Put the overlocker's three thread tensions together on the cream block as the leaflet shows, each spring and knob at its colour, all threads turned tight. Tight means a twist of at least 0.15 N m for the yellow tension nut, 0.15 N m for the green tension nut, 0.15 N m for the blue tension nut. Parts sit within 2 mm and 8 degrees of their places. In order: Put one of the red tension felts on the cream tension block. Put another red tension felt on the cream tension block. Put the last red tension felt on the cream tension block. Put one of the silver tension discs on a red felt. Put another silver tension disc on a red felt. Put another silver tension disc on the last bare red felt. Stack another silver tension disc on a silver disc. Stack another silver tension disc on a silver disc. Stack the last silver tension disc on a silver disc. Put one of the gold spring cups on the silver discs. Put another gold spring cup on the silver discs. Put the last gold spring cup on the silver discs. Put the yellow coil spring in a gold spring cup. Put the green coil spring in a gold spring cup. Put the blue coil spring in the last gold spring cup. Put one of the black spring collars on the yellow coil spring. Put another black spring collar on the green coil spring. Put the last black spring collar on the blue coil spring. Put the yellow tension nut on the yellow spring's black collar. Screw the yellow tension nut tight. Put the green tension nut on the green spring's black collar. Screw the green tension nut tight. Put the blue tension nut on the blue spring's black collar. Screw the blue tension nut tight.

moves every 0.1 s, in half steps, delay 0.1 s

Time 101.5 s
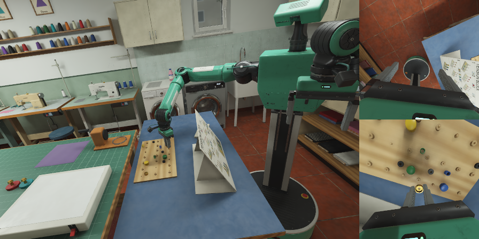C525 R466654483500600500445500583021e502555559 L584564353501600501414500551110e676522352

R579486610502502499500
R581484609502502499500e553406551
R583484608e557412545
R585486605499502498500e559418540
R586486602
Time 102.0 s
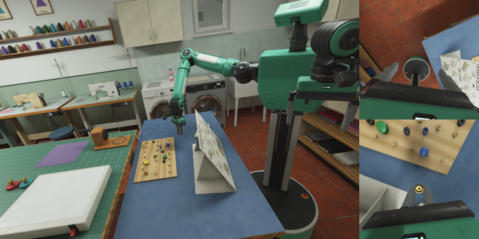C525 R486650511500600500446500584021e517530572 L584564353501600501414500551110e676522352

R591486599500502500500
R597486592502502499500
R604486579502502499500
R603492564500502500500e552454514
R596498552500502500500e544472516
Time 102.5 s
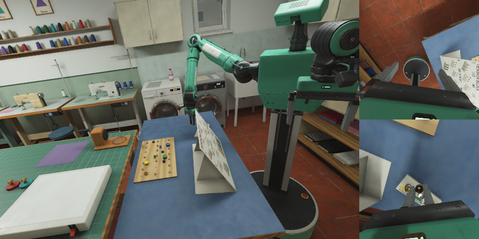C525 R511647534500600500448499585021e532512577 L584565353501600501414500551110e676522352

R576508535499502498500e525492514
R551514521
R525512510
R510504502
hold
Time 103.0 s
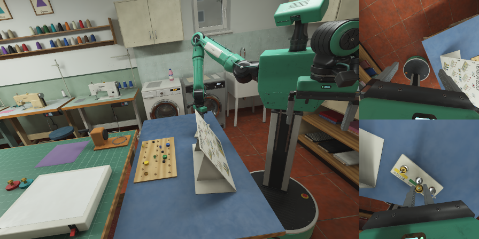C525 R523650539501600500448500586021e536511579 L583564353501600501414500551110e676522352

hold
R503502501
R503506501
R503512501
R501516502
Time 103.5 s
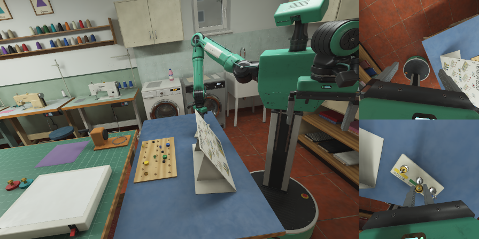C525 R523651539501600500448500586021e535513580 L584564353501600501414500551110e676522352

R501518502
R502522499
R504530498
R502536499
R502530499
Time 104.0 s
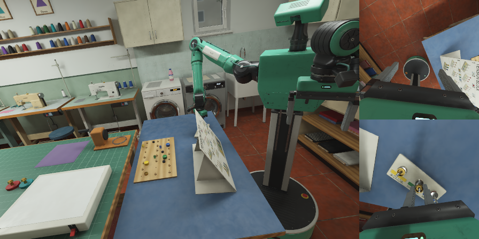C525 R523658539501600500448500586021e531520581 L584564353501600501414500551110e676522352

R502518499
hold
R503500501
hold
hold
R502498499500500500510
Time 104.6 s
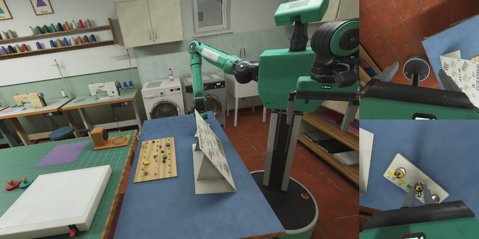C525 R523661539501600500448500586021e529523581 L584564353501600501414500551110e676522352

hold
hold
hold
R504490503
R504476503
R503460501
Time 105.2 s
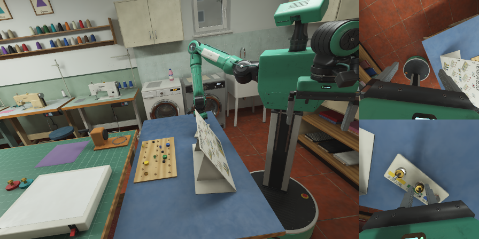C525 R523660539501600500448500586031e530521580 L584564353501600501414500551110e676522352

R504448500e529454496
R489446492500502500500
R463454476500506500500
R431470457500510500500
R404486439500510500500e460530487
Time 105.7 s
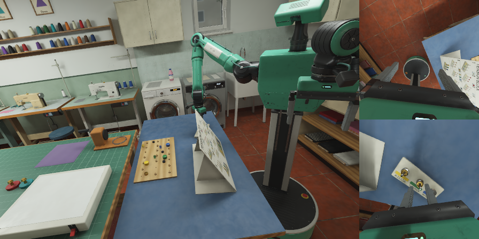C525 R517648535501600501451500587031e533512577 L584564353500600501414500551110e676522352

R391496428500512500500e448554491
R391500419498512501500e442566487
R397500414499514503500e438572480
R400498410501514502500e437578474
R404498405501512502500e436586468
